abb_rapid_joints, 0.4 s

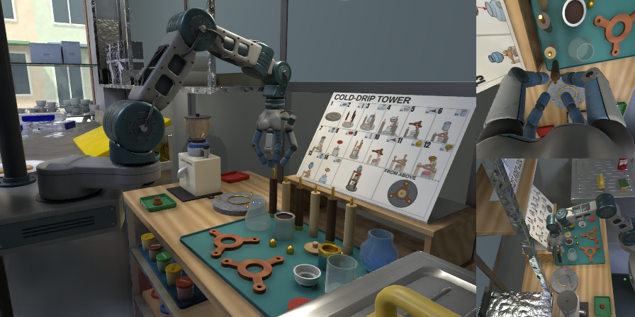R joints 35 -41 29 88 0 64 -123, 624 -54 952, 0 0 -100, -63 78 0, 40, tips 0 -30 157, 29 0 158, 0 29 157, -29 0 157. Torso joints 584. Base. Camera 19 -871 1192, 49 84 -23, 86 -50 0
MoveAbsJ [35.1,-40.7,28.5,87.8,0.1,63.6,-123.5], vmax, fine, tool0;
g_MoveTo 39.6;
Set_thumb [0.0,-29.7,157.0];
Set_index [29.3,0.0,157.5];
Set_middle [0.0,28.9,157.3];
Set_ring [-29.0,0.0,157.4];
Set_torso [583.7];
Set_base [0.0,0.0,0.0];

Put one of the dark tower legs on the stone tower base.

MoveAbsJ [35.5,-41.3,33.0,90.8,0.1,56.1,-123.2], vmax, fine, tool0;
g_MoveTo 40.2;
Set_thumb [0.0,-29.9,157.0];
Set_index [30.0,0.0,157.6];
Set_middle [0.0,29.3,157.4];
Set_ring [-29.1,0.0,157.5];
Set_base [-0.1,0.0,0.0];
